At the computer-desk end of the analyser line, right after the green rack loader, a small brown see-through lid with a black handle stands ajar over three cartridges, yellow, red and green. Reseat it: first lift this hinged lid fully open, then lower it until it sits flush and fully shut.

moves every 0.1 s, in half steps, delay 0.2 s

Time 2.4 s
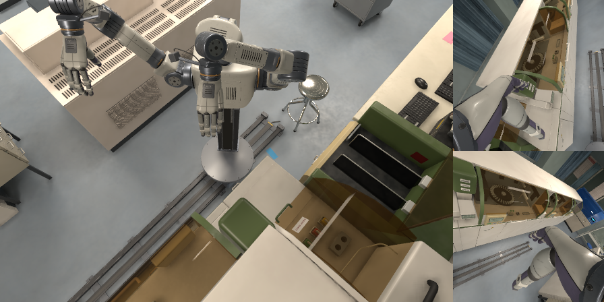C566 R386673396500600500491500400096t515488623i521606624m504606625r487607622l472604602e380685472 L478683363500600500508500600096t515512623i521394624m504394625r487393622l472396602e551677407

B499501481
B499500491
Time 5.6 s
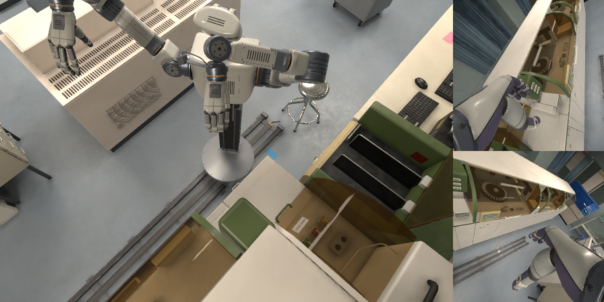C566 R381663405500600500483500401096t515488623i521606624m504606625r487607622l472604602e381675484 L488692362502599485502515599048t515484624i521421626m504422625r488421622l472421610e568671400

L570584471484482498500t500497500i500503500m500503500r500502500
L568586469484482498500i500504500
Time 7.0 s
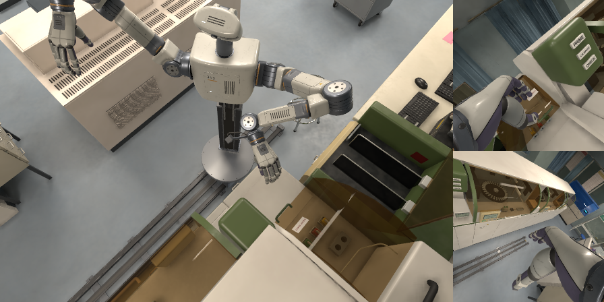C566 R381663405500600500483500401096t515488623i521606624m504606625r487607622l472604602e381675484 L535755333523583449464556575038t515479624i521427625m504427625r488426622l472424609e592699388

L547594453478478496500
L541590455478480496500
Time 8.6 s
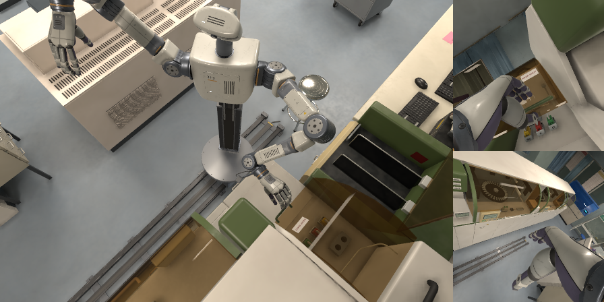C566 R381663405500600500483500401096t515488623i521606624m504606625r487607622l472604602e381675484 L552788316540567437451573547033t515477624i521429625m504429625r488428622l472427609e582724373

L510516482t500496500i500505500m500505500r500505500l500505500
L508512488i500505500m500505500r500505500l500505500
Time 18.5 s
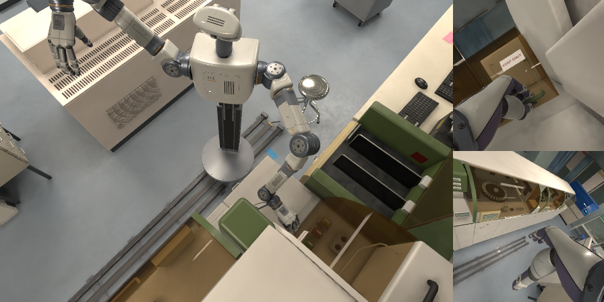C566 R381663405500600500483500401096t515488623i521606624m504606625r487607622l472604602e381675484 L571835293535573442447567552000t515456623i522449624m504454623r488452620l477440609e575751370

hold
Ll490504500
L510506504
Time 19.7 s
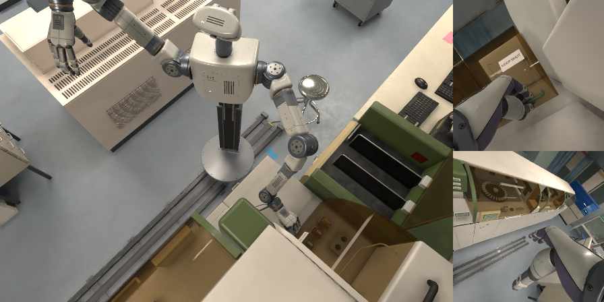C566 R380663406500600500483500401096t515488623i521606624m504606625r487607622l472604602e381675484 L572837292536573442448567553000t515457623i522449623m504455622r488452620l477441610e574754370

Lt507474487m500500501l483504499
Ll484504499
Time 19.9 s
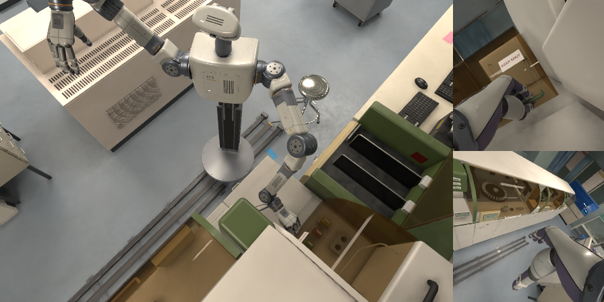C566 R380663407500600500483500401096t515488623i521606624m504606625r487607622l472604602e381675484 L572837292537573442449568553000t515457623i522449623m504455622r488452620l476441610e574754370

hold
hold
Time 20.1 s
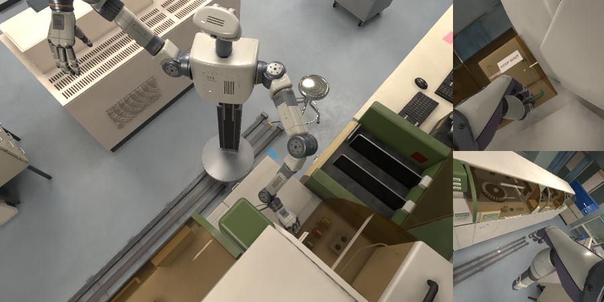C566 R382663405500600500484500401096t515488623i521606624m504606625r487607622l472604602e381675484 L572837291537573443450568554000t515457623i522449623m504455623r488453620l475442610e574753370

Lm500501499l484503500
L506504500t505482492i498507497m500500499l493502500
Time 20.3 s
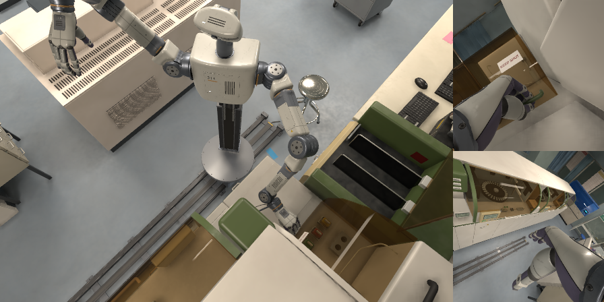C566 R381663405500600500483500401096t515488623i521606624m504606625r487607622l472604602e381675484 L572837291537573442450568554000t515457623i522449623m504455623r488453620l475442610e574753370

L506504502t501496499i500502500m501500500l498500500
L506502504t500502500i500498500m500498500r500498500l500498500
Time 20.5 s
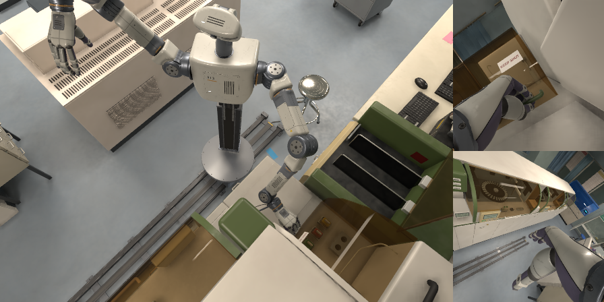C566 R381663405500600500483500401096t515488623i521606624m504606625r487607622l472604602e381675484 L572837291537573442450568554000t515457623i522449623m504455623r488453620l475442610e574754370

L504502504t500504500i501497499m500496500r500496500l499496500
Lt499507500i500494500m499491501r499491501l496492499
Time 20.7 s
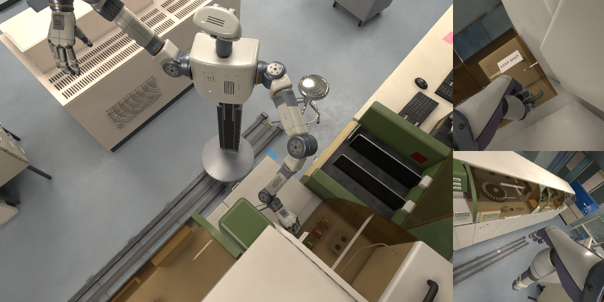C566 R381663406500600500483500401096t515488623i521606624m504606625r487607622l472604602e381675484 L572837292537573442449568553000t515458623i522448624m504454623r488453620l475442610e574754370

L500500504t499520501i501481501m499469504r499481503l495480499
L500496506t499522501i499481502m499468503r499474503l497480499
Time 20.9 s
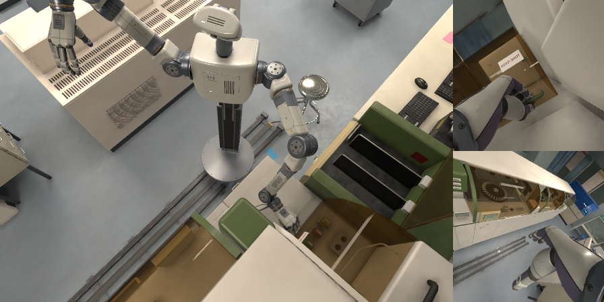C566 R381663405500600500483500401096t515488623i521606624m504606625r487607622l472604602e381675484 L572837292536573442449568553000t516459623i522446623m504454622r488451619l475439610e574754370

L500492508i499484501m500470501r499476501l499485499
L504484506m501476500r501482499l501488498
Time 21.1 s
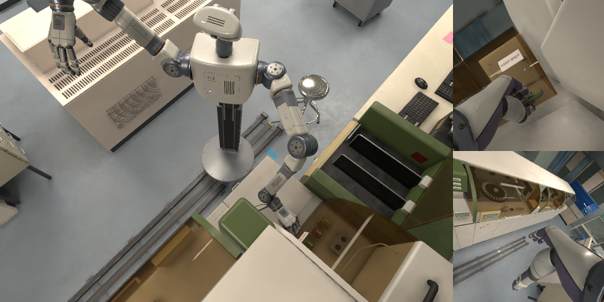C566 R381663406500600500483500401096t515488623i521606624m504606625r487607622l472604602e381675484 L571838293536573442448567553015t515470624i523436625m504445623r488442621l472429609e574754370

L500474514t500506500m501474500r501484499l501495499
L494464524m501478500r501486499l501502501
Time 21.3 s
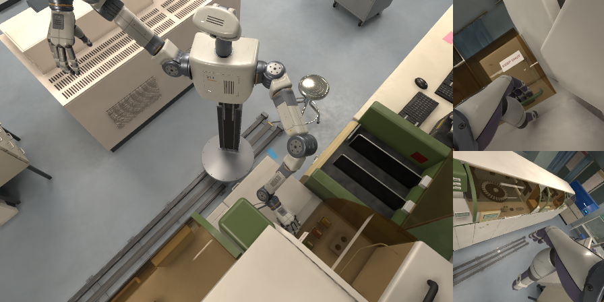C566 R380663406500600500483500401096t515488623i521606624m504606625r487607622l472604602e381675484 L569836294536573442448568553034t515479624i522426625m504433622r488429621l472419609e574753370

L485450536m500483500r499497501l500506501
L477438546m499489500r499505501l500505501
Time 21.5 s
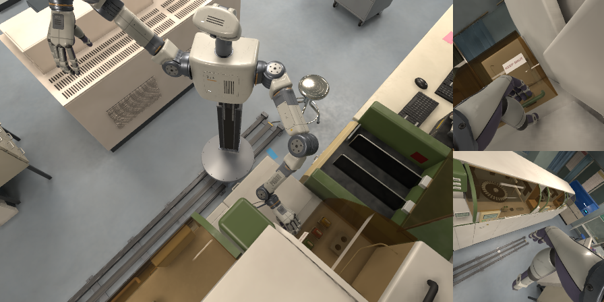C566 R381663405500600500483500401096t515488623i521606624m504606625r487607622l472604602e381675484 L569833296536573442448568552045t515482624i521424625m505420622r488419620l472415608e576749370

L473432552m499509503r499508501
L473434548m499515503
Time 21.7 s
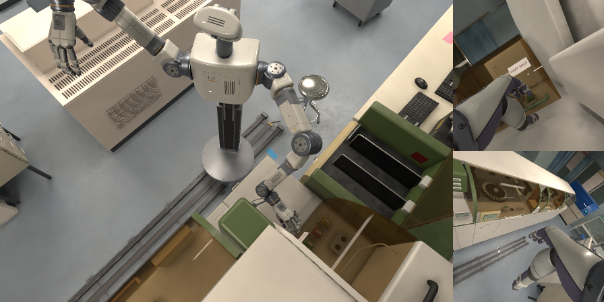C566 R382663405500600500484500401096t515488623i521606624m504606625r487607622l472604602e381675484 L567828300536573442448568552051t515483624i521424625m505409622r488416621l473420609e579744370

L475446542m500516502r500503500
L481458532e502468502
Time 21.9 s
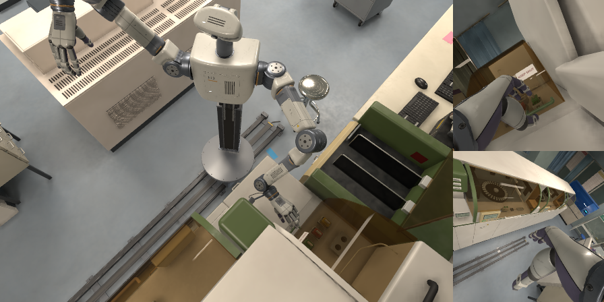C566 R381663405500600500483500401096t515488623i521606624m504606625r487607622l472604602e381675484 L564820305536573442448568553050t515483624i521424625m504412624r487421621l473421609e581739371

L488472522m500503500
L492482514
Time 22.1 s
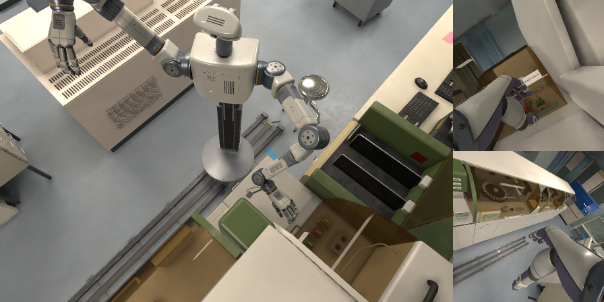C566 R381663406500600500483500401096t515488623i521606624m504606625r487607622l472604602e381675484 L562815309536573442448568553045t515483624i521424625m504422625r487423621l473421609e582735371

hold
hold
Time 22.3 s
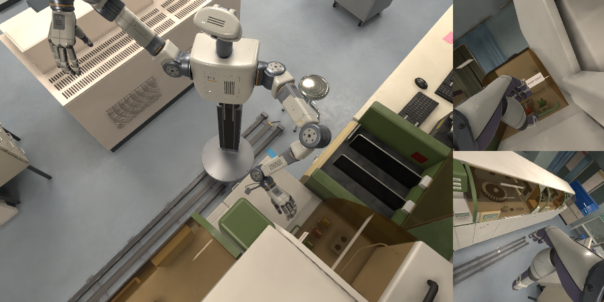C566 R381663405500600500483500401096t515488623i521606624m504606625r487607622l472604602e382675484 L561812311536573442448567553044t515483624i521424625m504424625r487423621l473421609e582733372

hold
hold
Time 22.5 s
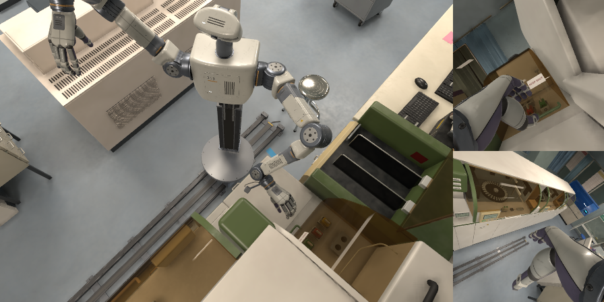C566 R381663405500600500483500401096t515488623i521606624m504606625r487607622l472604602e382675484 L560812312536573442448567553044t515483624i521424625m504424625r487423621l473421609e582733372

hold
hold
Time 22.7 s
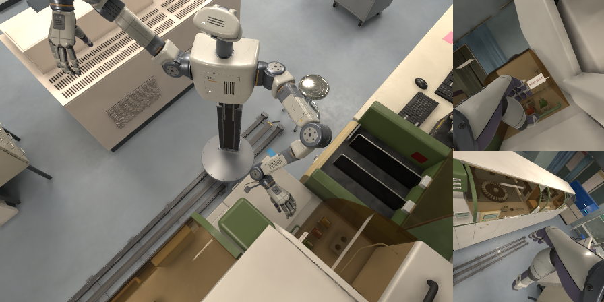C566 R381663405500600500483500401096t515488623i521606624m504606625r487607622l472604602e382675484 L560812312536573442448567553044t515483624i521424625m504424625r487423621l473421609e582733372

hold
L498500500
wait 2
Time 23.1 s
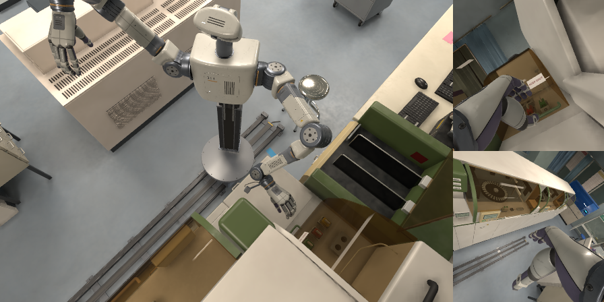C566 R381663405500600500483500401096t515488623i521606624m504606625r487607622l472604602e382675484 L560812312536573442448567553044t515483624i521424625m504424625r487423621l473421609e582733372

hold
hold
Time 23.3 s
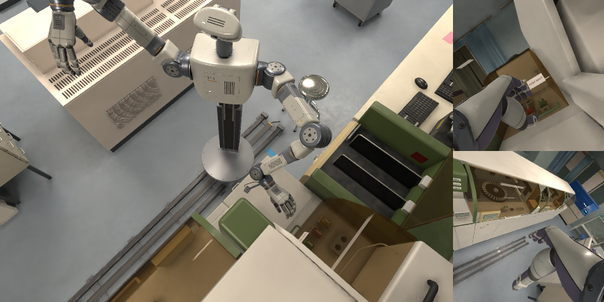C566 R381663405500600500483500401096t515488623i521606624m504606625r487607622l472604602e382675484 L560812312536573442448567553044t515483624i521424625m504424625r487423621l473421609e582733372

hold
hold
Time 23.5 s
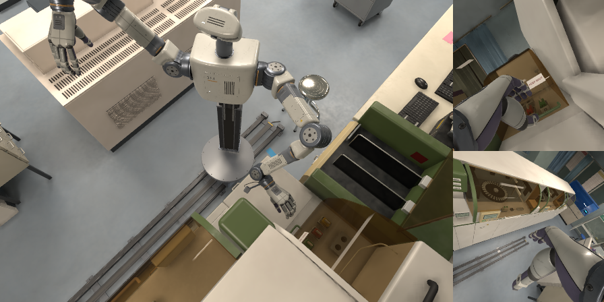C566 R381663405500600500483500401096t515488623i521606624m504606625r487607622l472604602e382675484 L560812312536573442448567553044t515483624i521424625m504424625r487423621l473421609e582733372

hold
hold
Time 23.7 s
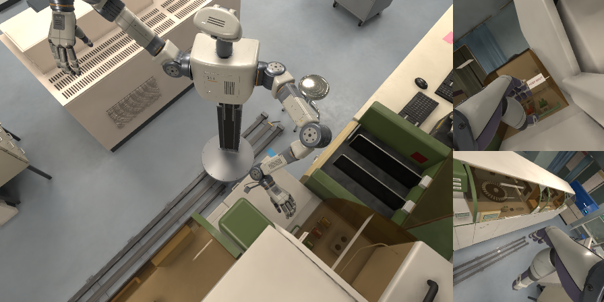C566 R381663405500600500483500401096t515488623i521606624m504606625r487607622l472604602e382675484 L560812312536573442448567553044t515483624i521424625m504424625r487423621l473421609e582733372

hold
hold
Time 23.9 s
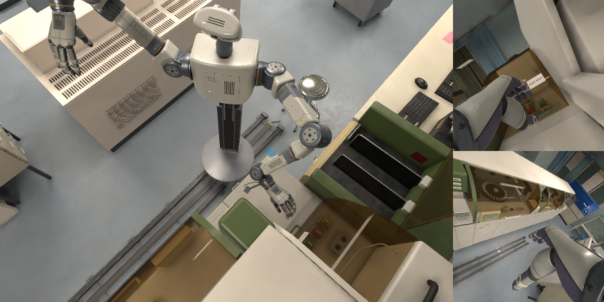C566 R381663405500600500483500401096t515488623i521606624m504606625r487607622l472604602e382675484 L560812312536573442448567553044t515483624i521424625m504424625r487423621l473421609e582733372

done
